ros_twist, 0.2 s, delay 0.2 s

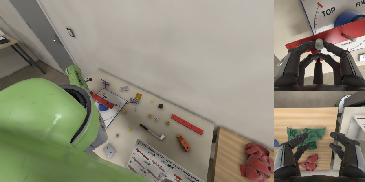R 111 -548 243, 0 0 -100, 0 100 0, 60, tips 18 -38 146, 18 38 146, -18 38 146, -18 -38 146. L 331 696 138, 0 0 -100, -35 -94 1, 15, tips 18 15 146, 18 -16 146, -18 -6 142, -18 6 142. Base. Camera 96 39 867, 52 31 -79, 51 -86 0

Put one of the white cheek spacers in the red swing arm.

right_twist: {linear: {x: 0.000, y: 0.000, z: 0.000}, angular: {x: 0.00, y: 0.00, z: 0.00}}
right_gripper: {position: 0.060}
right_thumb: {thumb_x: 0.000, thumb_y: 0.000, thumb_z: 0.000}
right_index: {index_x: 0.000, index_y: 0.000, index_z: 0.000}
right_middle: {middle_x: 0.000, middle_y: 0.000, middle_z: 0.000}
right_ring: {ring_x: 0.000, ring_y: 0.000, ring_z: 0.000}
left_twist: {linear: {x: 0.000, y: 0.002, z: 0.004}, angular: {x: 0.00, y: 0.00, z: 0.00}}
left_gripper: {position: 0.019}
left_thumb: {thumb_x: 0.000, thumb_y: 0.014, thumb_z: 0.002}
left_index: {index_x: 0.000, index_y: -0.007, index_z: 0.001}
left_middle: {middle_x: 0.000, middle_y: -0.012, middle_z: 0.003}
left_ring: {ring_x: 0.000, ring_y: 0.012, ring_z: 0.003}
cmd_vel: {linear: {x: 0.000, y: 0.000}, angular: {z: 0.00}}
